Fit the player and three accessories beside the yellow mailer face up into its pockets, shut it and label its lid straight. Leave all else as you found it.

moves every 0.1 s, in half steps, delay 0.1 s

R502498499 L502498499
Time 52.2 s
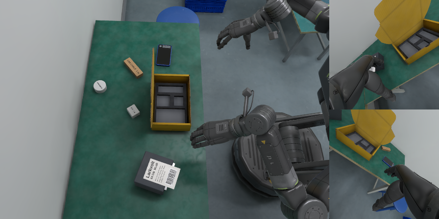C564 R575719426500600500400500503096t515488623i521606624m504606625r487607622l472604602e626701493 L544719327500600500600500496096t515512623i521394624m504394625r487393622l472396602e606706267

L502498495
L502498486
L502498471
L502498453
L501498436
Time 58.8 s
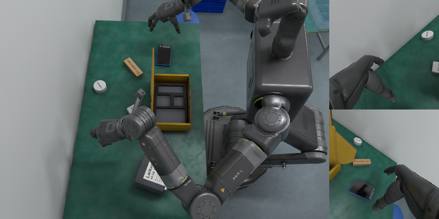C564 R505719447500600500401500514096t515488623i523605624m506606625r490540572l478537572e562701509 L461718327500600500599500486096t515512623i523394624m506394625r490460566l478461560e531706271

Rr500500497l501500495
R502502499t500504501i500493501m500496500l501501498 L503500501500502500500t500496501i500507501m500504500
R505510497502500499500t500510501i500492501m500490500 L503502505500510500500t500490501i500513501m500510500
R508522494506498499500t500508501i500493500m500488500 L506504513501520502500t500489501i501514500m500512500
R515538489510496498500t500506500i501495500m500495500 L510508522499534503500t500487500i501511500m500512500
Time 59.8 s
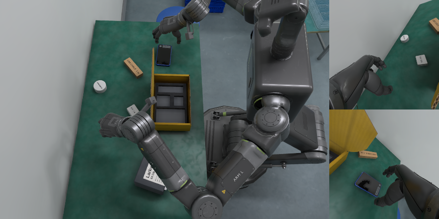C564 R510736443503599513400502510078t515501625i524594626m506594625r491540566l479539559e559709505 L464723336497600500581502442056t515489624i524418625m506417625r490460566l478461560e532710270

R515538489510498498500t500498500i500501500m501499500r500500501l500500501 L516518539500560504500t500495500i500502500m500503500r500500499
R508522494i500503500 L516518539500562504500t500497500m500502500r500499500
R504510498i500503500m500502500l500500502 L514518535500562504500t500496500i500503500m500503500
R502502499 L515518537500562504500t499500500i500501500m500501500r500500501
L517518536500560504500
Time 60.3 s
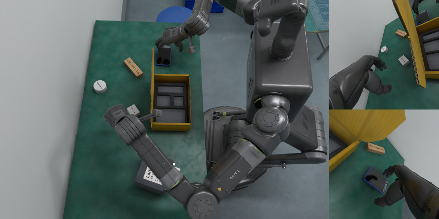C564 R512744441504598519400503508078t515501625i524593626m506593625r491540566l479539560e558712504 L467728345494600502540505409049t515485624i524422625m506421625r490459566l478461560e529714275

R502496499500498500500 L515518537499560507500i500499500
L515518537499560507500
R503498501 L515518537500562504500
L515518537499562503500
L515518537500562504500
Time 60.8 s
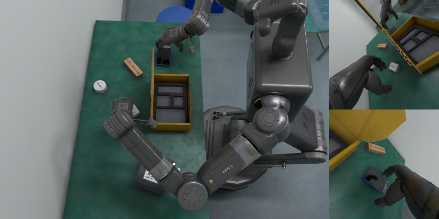C564 R512744441504598519400503508078t515500625i524593626m506593625r491540566l479539560e558712504 L470733355492599506488505401050t515486624i524421625m506421625r490460566l478461560e522717285

L515516537498560505500e470496549
L514518535498560505500e471494551
L514518535500560504500e471494556
L514518535500560504500
L514516533500556504500
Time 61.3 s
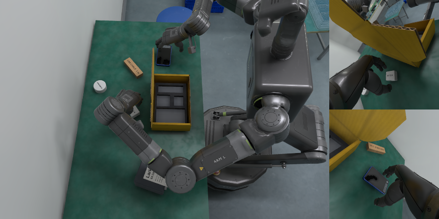C564 R512744441504598519400503508078t515500625i524593626m506593625r491540566l479539560e558712504 L474738364492599510439503421050t515486624i524421625m506421625r490460566l478461560e515716298

L512512530500548504500e479484545
L509510520499534503500e484480527
L505504511499520503500e490482516
L504502505500510500500
hold
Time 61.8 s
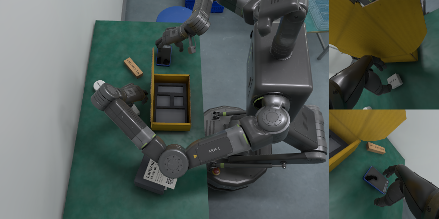C564 R512744441504598519400503508078t515500625i524593626m506593625r491540566l479539560e558712504 L475741370493599512417501444050t515486624i524421625m506421625r490460566l478461560e512712305

L502498499500500500500
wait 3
L501498497
R504496498
L503498496
hold
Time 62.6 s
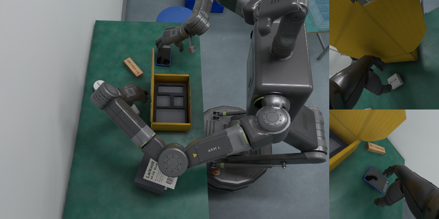C564 R512743441504598519400503508078t515500625i524593626m506593625r491540566l479539560e558712504 L475741370493599512417501444050t515486624i524421625m506421625r490460566l478461560e512713305

hold
hold
Rt501508500i497497501m498507500
Rt501514501i498507499
Ri499507499m499507500
Rt501512500i500507498m500507499
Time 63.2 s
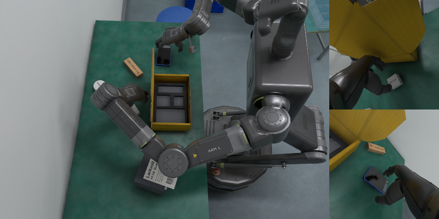C564 R512743441504598519400503508073t516512625i522598625m504600625r491540566l479539560e558712504 L476741369493599512417501444050t515486624i524421625m506421625r490460566l478461560e512713305

Rt502512500i500507498m500507499
Rt502512500i500507498m500507499
Rt502512499i500507498m500507499
Ri501506498m500507498
Rt501505499i501506497m500507498
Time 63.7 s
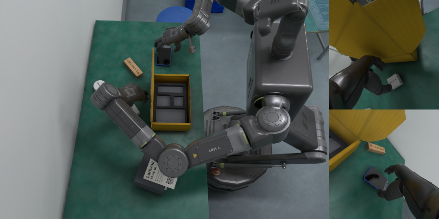C564 R512743441504598519400503508066t519529625i522608622m504612624r491540566l479539560e558712504 L476741369493599512417501444050t515486624i524421625m506421625r490460566l478461560e512713305

Rt500503499i501506497m500506498
Ri500506497
Ri500506498m500503500
Rt500501500i500504498
R502502499i500504498m500502500
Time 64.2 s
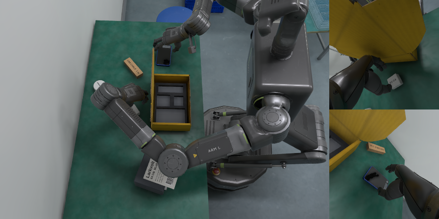C564 R512743441504598519400503508071t519532624i523618618m504619622r491540566l479539560e558712504 L476741370493599512417501444050t515486624i524421625m506421625r490460566l478461560e512713305

R501508502500502500500t500500501i500504498m500502500
R501520502t500499500i500502499m500503499
R503532501500502500500t500499500i500502499
R503538501500502500500t500499500m500502499
R503536501m500501500e507512501
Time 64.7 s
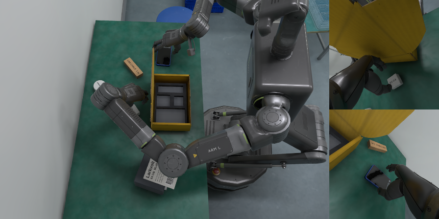C564 R512750441505598519400503509076t519531624i523622616m504622621r491540566l479539560e560715504 L476741369493599512417501444050t515486624i524421625m506421625r490460566l478461560e512713305

R502528499i500501499e505506502
R502518499i500501499m500501500
Ri500501500m500501500
Ri500499501m500501500
R502498499i500501500m500501500
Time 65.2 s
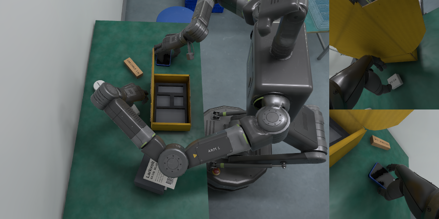C564 R512754441505598518400503509078t519531624i523623615m504624621r491540566l479539560e561716504 L476741369493599512417501444050t515486624i524421625m506421625r490460566l478461560e512713305

Ri500502499m500501500
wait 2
Ri500501499
R502500499
Ri500502498
R502502499i500503498
Rt501500500i501503498
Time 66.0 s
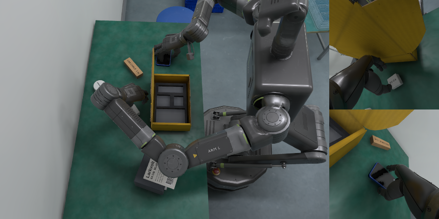C564 R512754441505598518400503509078t519531624i523623615m504625621r491540566l479539560e561716504 L476741369493599512417501444050t515486624i524421625m506421625r490460566l478461560e512713305

Rt502501500
Rt502501501i500502499
Rt503504500
Ri500501499
Rt504503499i500499501
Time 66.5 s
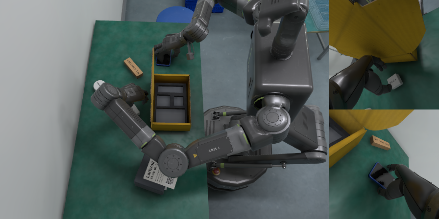C564 R512754441505598518400503509079t519532625i523626613m504625621r491540566l479539560e561716504 L476741369493599512417501444050t515486624i524421625m506421625r490460566l478461560e512713305

Rt504502499
Rt501501500i499498502m500493503
Rt500505500i499496502
Rt501511497i499495503m500493502
Ri499494503m500493502
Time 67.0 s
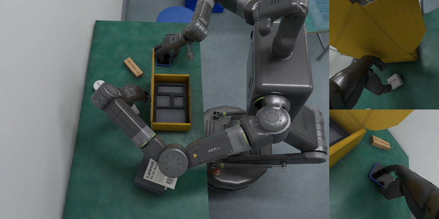C564 R512754441505598518400503509069t519535624i522619618m504618624r491540566l479539560e561716504 L476741369493599512417501444050t515486624i524421625m506421625r490460566l478461560e512713305

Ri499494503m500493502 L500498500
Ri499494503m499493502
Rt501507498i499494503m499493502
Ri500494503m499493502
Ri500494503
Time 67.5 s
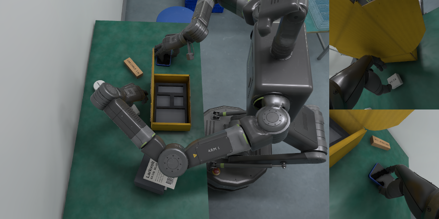C564 R512754441504598518400503509062t519537624i522615620m503613625r491540566l479539560e561716504 L475741370493599512417501444050t515486624i524421625m506421625r490460566l478461560e512713305

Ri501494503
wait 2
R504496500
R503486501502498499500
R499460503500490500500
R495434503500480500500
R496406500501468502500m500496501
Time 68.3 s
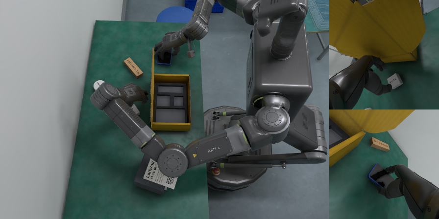C564 R511748442503598519400503503055t520540623i522611622m503609626r491540566l479539560e561713506 L475741370493599512417501444050t515486624i524421625m506421625r490460566l478461560e512713305

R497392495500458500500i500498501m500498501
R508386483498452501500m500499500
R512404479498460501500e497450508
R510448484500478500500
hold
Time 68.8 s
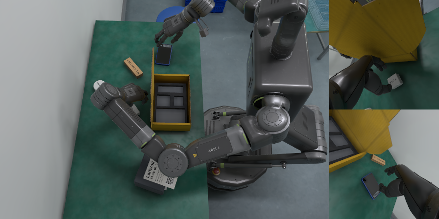C564 R512725439496598519404502471049t520544621i522609623m503607627r491540566l479539560e561701508 L475742370493599512417501444050t515486624i524421625m506421625r490460566l478461560e511713305

hold
hold
R502498499t499492502i500503499m501507498
hold
Rt499492502m501507498
Rt499494501i500503499m500507498
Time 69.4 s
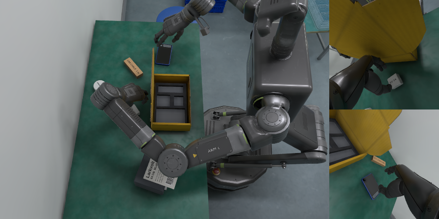C564 R512725439497598519404503471059t519538623i522610622m504613625r491540566l479539560e561701508 L475741370493599512417501444050t515486624i524421625m506421625r490460566l478461560e511713305

Rm500507498
Ri501503499m500507498
Ri501503499m500506498
Ri500503499
Rm500502499
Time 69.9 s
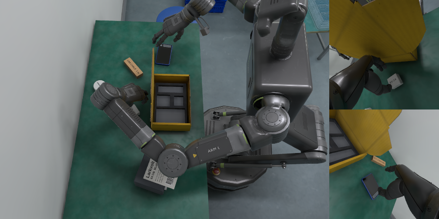C564 R512725439497598519404503471071t518533624i523614621m504624622r491540566l479539560e561701508 L475741370493599512417501444050t515486624i524421625m506421625r490460566l478461560e511713305

Rt500499500i500503498
Rt500498501i500503499
hold
hold
R500504500500504500500i501504498
R499510503500508500500i501505498
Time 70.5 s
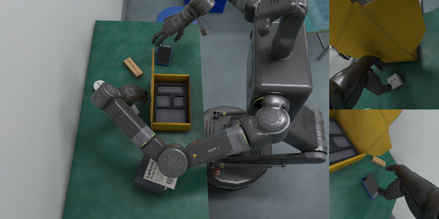C564 R512725439497598519404503471076t518531625i523617619m504625621r491540566l479539560e561701508 L475741370493599512417501444050t515486624i524421625m506421625r490460566l478461560e511713305

R498524505500518500500
R496536506501526502500i500502499
R497550508503534501500
R500556509502538499500i500503499
R502552510500538500500i500502499
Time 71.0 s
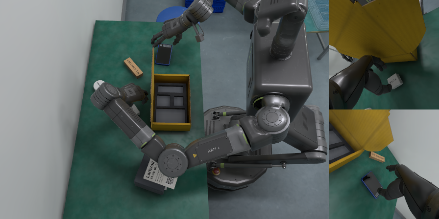C564 R511734441501598520400503491078t518531625i523622616m504625621r491540566l479539560e559706506 L475741370493599512417501444050t515486624i524421625m506421625r490460566l478461560e511713305

R505544506500532500500i500502499
R506532504500524500500i500502499
R507520501500516500500i500502498
R505508502i500502498
Ri500501499
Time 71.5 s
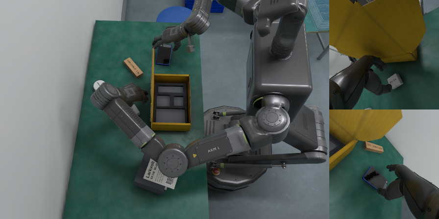C564 R512743442506598518401503514079t518531625i523624614m504625621r491540566l479539560e558711504 L475741370493599512417501444050t515486624i524421625m506421625r490460566l478461560e511713305

Ri500499501
Ri500498502
Ri500499501
R501502497i500501500
R500510500i500502499
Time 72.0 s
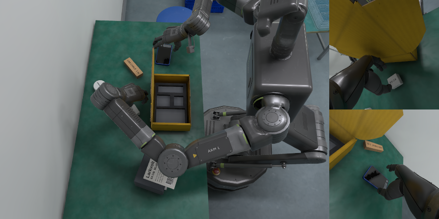C564 R512743442505598518401503514079t518531625i523624615m504625621r491540566l479539560e558711504 L475741370493599512417501444050t515486624i524421625m506421625r490460566l478461560e511713305

R500522500
R502534499502502499500
R502538499i500502499
R502538499
R502530499i500501499e508508503
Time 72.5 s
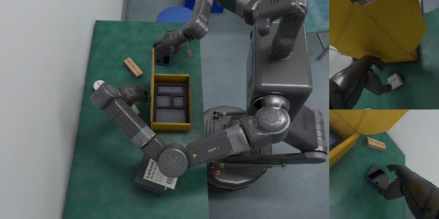C564 R512751442506598519401503514080t518531625i524626614m504625621r491540566l479539560e559715504 L475741370493599512417501444050t515486624i524421625m506421625r490460566l478461560e511713305

R502518499i500499501
R500506500
hold
Rt501499501
Rt502498501
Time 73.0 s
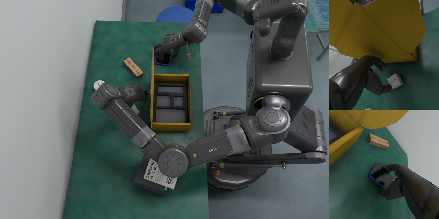C564 R512754442506598519401503514080t518530625i523626614m504625621r491540566l479539560e560715504 L475741369493599512417501444050t515486624i524421625m506421625r490460566l478461560e512713305

Rt503497501
Rt502500500i499495503m500494502
Rt501502499m500493503
Rt501514496m500493502
Rt502514496i499498501m500493502
R502502499501500502500t502512497i499498502m500493502
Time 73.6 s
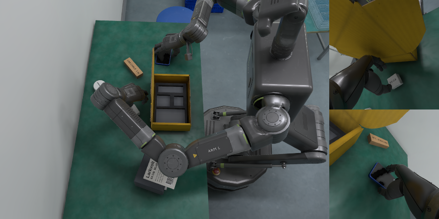C564 R512754442506598519401503514066t519538623i522620617m504617624r491540566l479539560e560715504 L475741370493599512417501444050t515486624i524421625m506421625r490460566l478461560e511713305

Rt501507498m500493502
Rt501508498i500497502m500493502
Rt502508497i500494503
Ri500494503m500495501
Ri500494503
hold
Ri500495502
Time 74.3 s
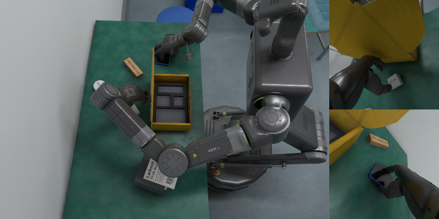C564 R512754442505598519401503514063t519538623i522616619m504615625r491540566l479539560e560715504 L475741370493599512417501444050t515486624i524421625m506421625r490460566l478461560e511713305

hold
Ri500496502
R502496499
R502490499t501507498
R498472501500492500500
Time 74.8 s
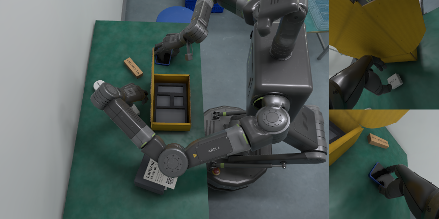C564 R512754442506598519401503514063t520538623i522617619m504615625r491540566l479539560e560715504 L475742370493599512417501444050t515486624i524421625m506421625r490460566l478461560e511713305

R495448504500484500500
R493420503499472503500
R495400498499462503500
R501384488499452503500
R510382475500450500500e499440512
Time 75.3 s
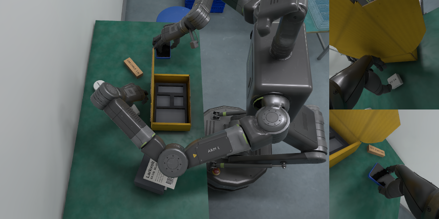C564 R511734442500598519401502488063t519537624i522616620m503614625r491540566l479539560e562705508 L475741370493599512417501444050t515486624i524421625m506421625r490460566l478461560e512713305

R523386460500450500500e485444501
R533394443500450500500e470448488
R540412426498450501500
R545426412498450501500
R544448402498450501500
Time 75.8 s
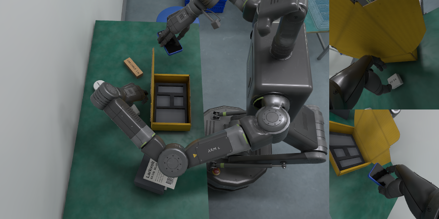C564 R518710427491598517415501447063t519537624i522616620m503614625r491540566l479539560e554693504 L475741370493599512417501444050t515486624i524421625m506421625r490460566l478461560e512713305

R539470391500450500500
R528496385500450500500
R516520384500450500500
R501540389498452501500
R488556395498450501500
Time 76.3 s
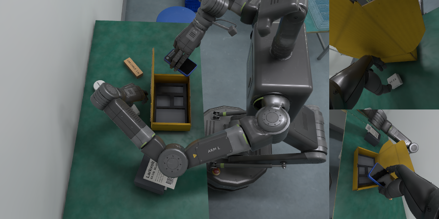C564 R523711399484598512446501416063t519537624i522616620m503614625r491540566l479539560e536693486 L475741369493599512417501444050t515486624i524421625m506421625r490460566l478461560e512713305

R477568405498450501500
R469576411498450501500
R463580418498452501500
R460578428496456502500
R465564446496464502500
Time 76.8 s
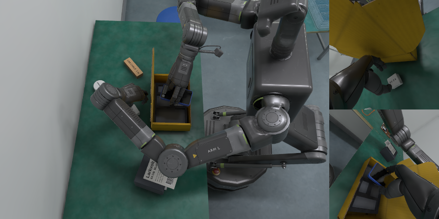C564 R515729376481598504486501401063t519537624i522616620m503614625r491540566l479539560e530708471 L475741369493599512417501444050t515486624i524421625m506421625r490460566l478461560e512713305

R476546463498474501500
R486526480498484501500
R495510494
hold
hold
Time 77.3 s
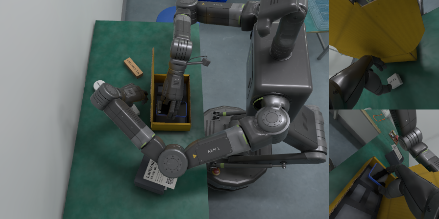C564 R512736371480598500499500400063t519537624i522616620m503614625r491540566l479539560e529712468 L475741369493599512417501444050t515486624i524421625m506421625r490460566l478461560e512713305

hold
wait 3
R502496504
hold
hold
R503498501
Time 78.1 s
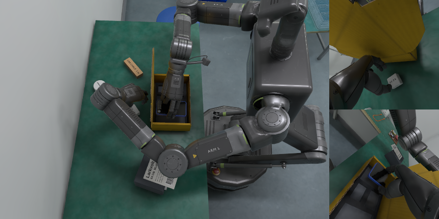C564 R511736371480598500498500400063t519537624i522616620m503614625r491540566l479539560e529712468 L475741369493599512417501444050t515486624i524421625m506421625r490460566l478461560e512713305

hold
R502504499500498500500
R502510499
R502520499499496498500
R500530500499496498500
R499536498499496498500e505516502
R501536497
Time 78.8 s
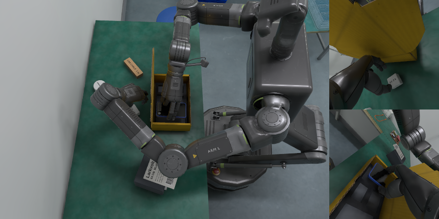C564 R511741371481598500501500400063t519537624i522616620m503614625r491540566l479539560e530715468 L475741369493599512417501444050t515486624i524421625m506421625r490460566l478461560e512713305

R501530497
R502522499500500500500
R502512499
hold
R503500501
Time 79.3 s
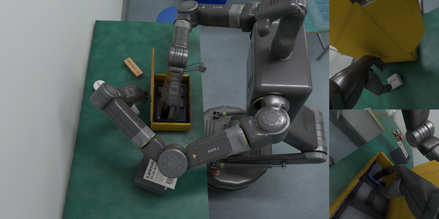C564 R511748370482598499502500400063t519537624i522616620m503614625r491540566l479539560e531718468 L475741369493599512417501444050t515486624i524421625m506421625r490460566l478461560e512713305

hold
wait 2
Rt499494499i501504498m500503499
Rt499495499i501503498m500504499
Rt499495500m500505499
Ri500502499m500501500
